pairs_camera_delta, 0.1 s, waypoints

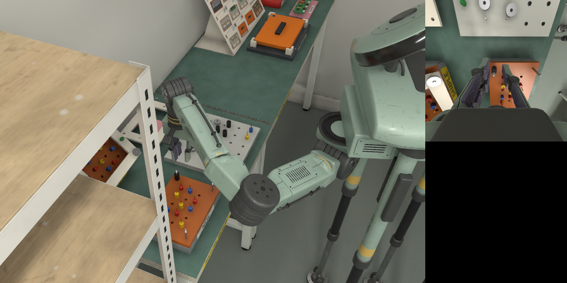R -92 39 1359, 1 70 71, 92 28 -29, 24. Base. Camera 1094, 0 -71 -71

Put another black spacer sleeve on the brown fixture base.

position x=+74 y=-86 z=+83 rotation rx=-0.5 ry=-0.3 rz=-0.4 | base forward=+0 left=+1 turn_left=+0.0
